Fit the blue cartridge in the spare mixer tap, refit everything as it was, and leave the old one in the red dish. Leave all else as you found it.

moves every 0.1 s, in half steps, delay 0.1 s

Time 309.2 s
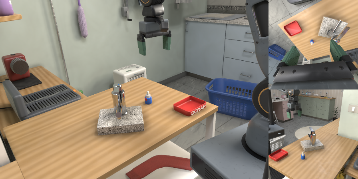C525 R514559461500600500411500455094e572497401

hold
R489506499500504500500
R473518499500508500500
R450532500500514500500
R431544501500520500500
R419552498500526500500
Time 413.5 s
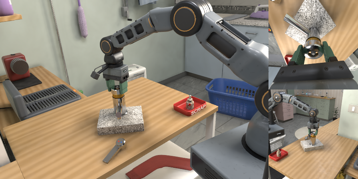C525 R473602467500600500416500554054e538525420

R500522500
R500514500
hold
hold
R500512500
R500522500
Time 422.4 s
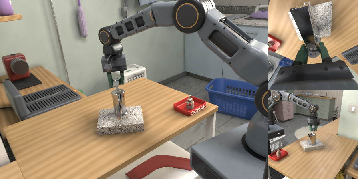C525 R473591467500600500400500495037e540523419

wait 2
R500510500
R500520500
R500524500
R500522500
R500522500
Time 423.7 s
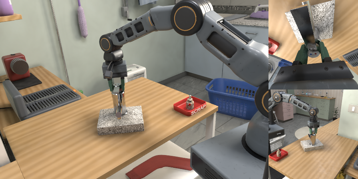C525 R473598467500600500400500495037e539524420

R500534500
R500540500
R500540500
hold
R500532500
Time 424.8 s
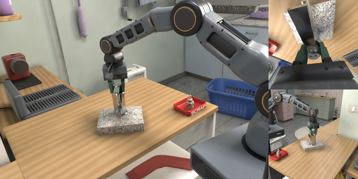C525 R473600467500600500400500495037e539525420

hold
R500494500498500499517
hold
hold
hold
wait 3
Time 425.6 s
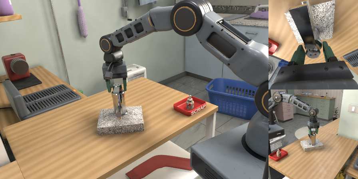C525 R473599467500600500400500495054e539525420

hold
R502478501
R503452499500500500540
R514426492
R528416479
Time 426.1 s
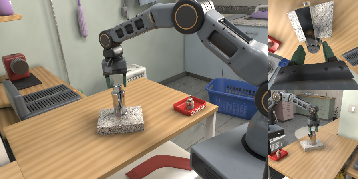C525 R474590466500600500400500495054e541521418

R547420464
R566432452
R574444445
R577450444
R569458449
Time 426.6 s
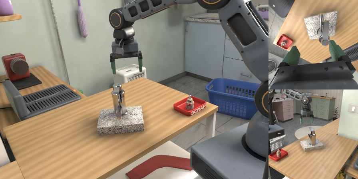C525 R490573454500600500400500495094e557504406

R561466456
R546478466
R533486477
R518492487
R508496493
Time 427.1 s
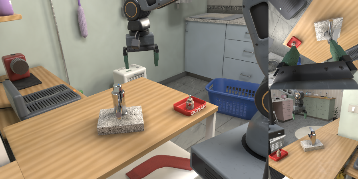C525 R501567447500600500400500495094e567498398

hold
R500500500
hold
hold
hold
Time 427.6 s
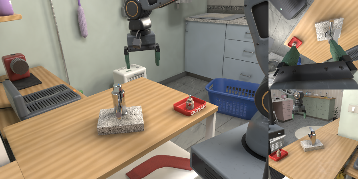C525 R501567446500600500400500495094e568498398

hold
hold
hold
hold
hold
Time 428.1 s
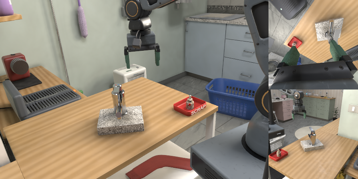C525 R501567446500600500400500495094e568498398

done
